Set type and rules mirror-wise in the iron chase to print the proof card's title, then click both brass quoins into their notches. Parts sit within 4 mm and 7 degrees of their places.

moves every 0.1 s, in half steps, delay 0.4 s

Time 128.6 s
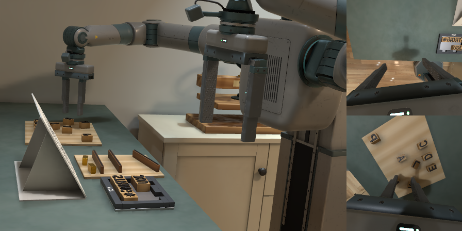C512 R420609719501600499407501535046e486535773 L530561490500600500453500588128e612516478

hold
hold
hold
hold
hold
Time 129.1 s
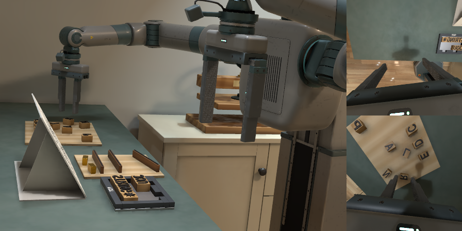C512 R415610729500600500408500540046e487535774 L530561490500600500453500588128e612516478

R504498497
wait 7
R502514500500500500495
R502528500
R504538499
R502536500
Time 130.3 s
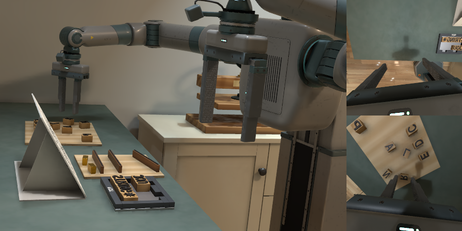C512 R415610728500600500408500540046e487535774 L530561490500600500453500588128e612516478

R502526500
hold
hold
R502500500
R502500500498498500488
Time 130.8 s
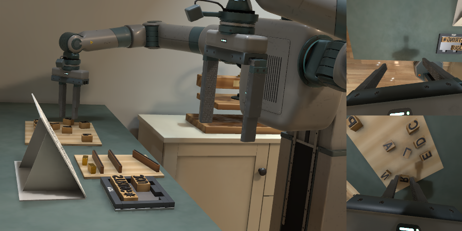C512 R416615728500600500408500540041e487536773 L530561490500600500453500588128e612516478

hold
hold
R502498500500500502493
hold
hold
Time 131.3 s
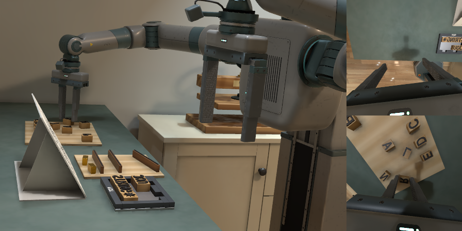C512 R415617728500600500408500539033e487536773 L530561490500600500453500588128e612516478

R502498500500500500504
hold
hold
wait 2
R502482500
R502466500
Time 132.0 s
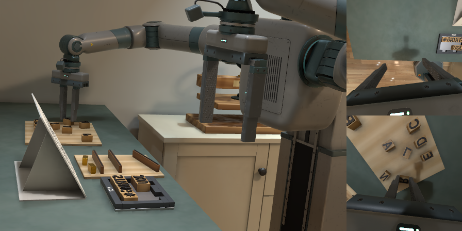C512 R415617728500600500408500539033e487537773 L530561490500600500453500588128e612516478

R504450497
R507446491
R518454471500496500500
R528468447500494500500
R543480412500488500500
R557486384500486500500e470494476 Le498500500
R571488358500482498500e458492464
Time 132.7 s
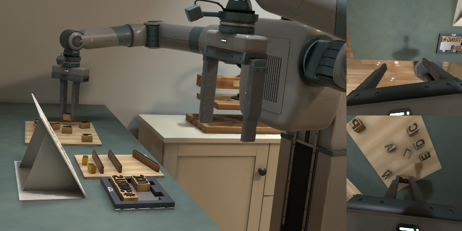C512 R416611728500600500408500539033e487536774 L530561490500600500453500588128e612516478

R579488342500480498500
R584490334500478498500
R587492329500478498500
R587494329500478498500
R587494329498478498500e416496401
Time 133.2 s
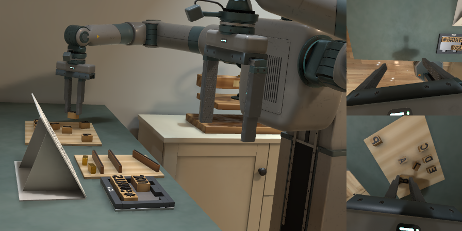C512 R423607711499600500405499532033e484535771 L530561490500600500453500588128e612516478

R587496329498478500500e414496386
R587496329498478500500e416494371
R587498329498478500500e416498357
R587498329498478498500e419500342
R587498329498478498500e428500333
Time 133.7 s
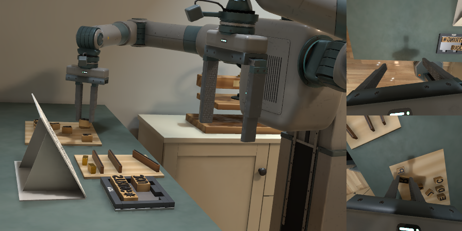C512 R439606679500600501402500518033e471534757 L530561490500600500453500588128e612516478

R587498329498478498500e437502324
R587500329498478500500e447502314
R585500329500478500500e460502306
R587502329500478500500e474500300
R585502329498480500500
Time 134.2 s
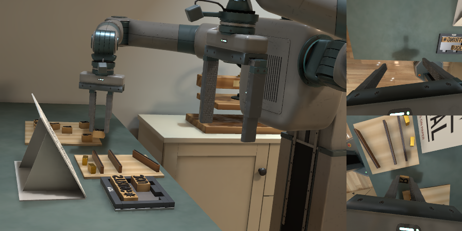C512 R455605646500600500400500504033e455533730 L530561490500600500453500588128e612516478

R586502331498480500500
R586504331498478500500
R586506331498478500500
R586506333498478500500
R578508349496480501500
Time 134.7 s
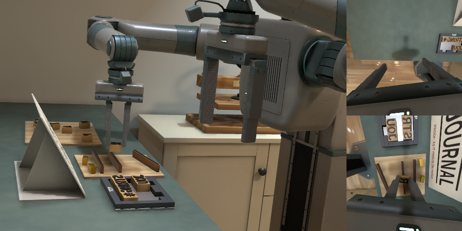C512 R471606612500600501401500489033e447533693 L530561490500600500453500588128e612516478

R567508370496484501500
R548508404496488501500
R532508434498492500500
R517506465
hold
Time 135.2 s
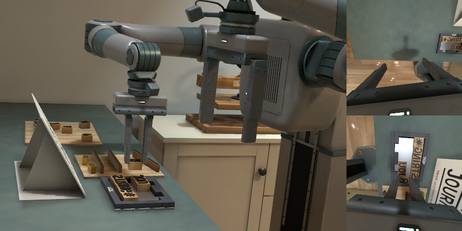C512 R488607580500600501403500475033e452535656 L530561490500600500453500588128e612516478

R503500495
hold
hold
hold
hold
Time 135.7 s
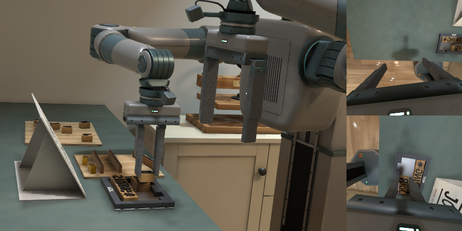C512 R494609566500600500405500470033e458537642 L530561490500600500453500588128e612516478

hold
R501498506
R499498506
R499498506
hold
R501498504
hold
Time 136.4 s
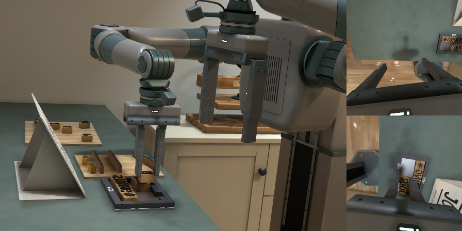C512 R494609566500600500405500470033e458537642 L530561490500600500453500588128e612516478

hold
R501510504
R501524504
R501538504
R501544504498498498500e500524502
R501536504
R499526506
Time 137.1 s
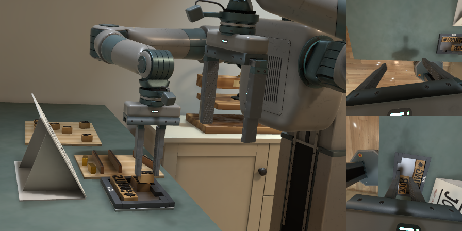C512 R494610566500600500405500470033e458537643 L530561490500600500453500588128e612516478

R501512506500500500500
R501506504
hold
hold
hold
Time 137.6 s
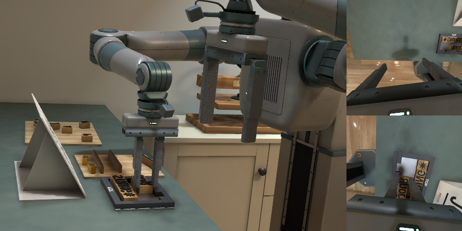C512 R494617567500600500405500469033e458541643 L530561490500600500453500588128e612516478

R500498502500500500510
R500498502498500500505
hold
hold
R501498504500500500500
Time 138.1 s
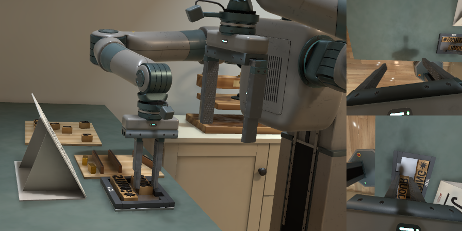C512 R494617567500600500405500469036e458541643 L530561490500600500453500588128e612516478

hold
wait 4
R502478502
R501460506
R492452526
R480456554500498500508
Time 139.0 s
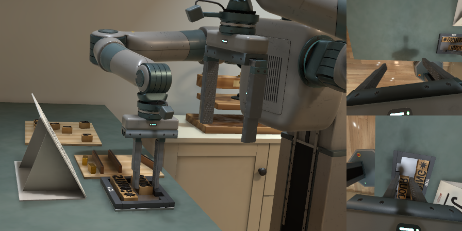C512 R494617567500600500405500469038e458541643 L530561490500600500453500588128e612516478

R463468593500496500500
R452478625500494500500
R440484651500494500500
R434486668500492500500
R432488676502492500500
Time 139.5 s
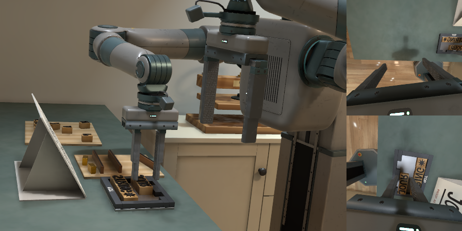C512 R493612569500600500405500469046e456538646 L531561490500600500453500588128e612516478

R430490681502492500500
R431492682502492500500e494490697
R429492683502492500500e509492703
R429494683502492500500e525490703
R431494682502492500500e539494704
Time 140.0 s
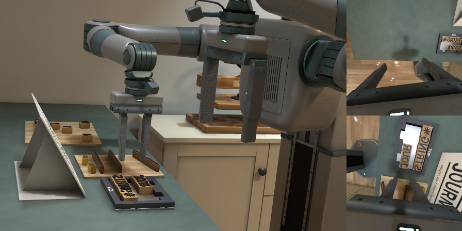C512 R482608596500600499406499465046e448536675 L530561490500600500453500588128e612516478

R431496682502492500500e555498700
R431496682502492500500e568500692
R431498682502492500500e580502682
R431498682502492500500e591502670
R430500681502492500500e597502657
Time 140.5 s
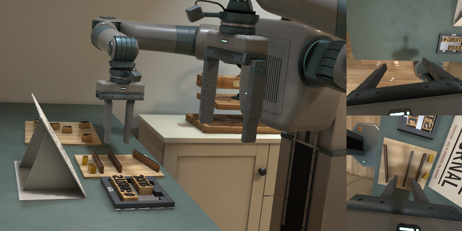C512 R468607631500600499408500460046e450534714 L530561490500600500453500588128e612516478

R430500681502492500500e600502641
R430502681502492500500e602502626
R430502681502492502500e602502610
R430504681500492502500
R432504678500492502500
